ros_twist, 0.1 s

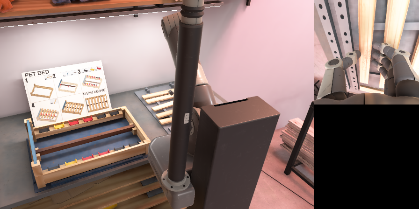R 539 -189 44, -20 0 -98, 98 3 -20, 31, tips 0 -29 176, 30 24 177, 0 26 178, -30 26 178. Base. Camera -590 444 919, 78 -32 -54, -36 -93 3

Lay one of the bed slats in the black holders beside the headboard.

twist: {linear: {x: -0.001, y: -0.004, z: 0.000}, angular: {x: 0.00, y: 0.00, z: 0.00}}
gripper: {position: 0.026}
thumb: {thumb_x: 0.000, thumb_y: 0.038, thumb_z: 0.000}
index: {index_x: 0.000, index_y: -0.041, index_z: 0.004}
middle: {middle_x: 0.000, middle_y: -0.042, middle_z: 0.000}
ring: {ring_x: 0.000, ring_y: -0.051, ring_z: 0.001}
cmd_vel: {linear: {x: 0.000, y: 0.000}, angular: {z: 0.00}}
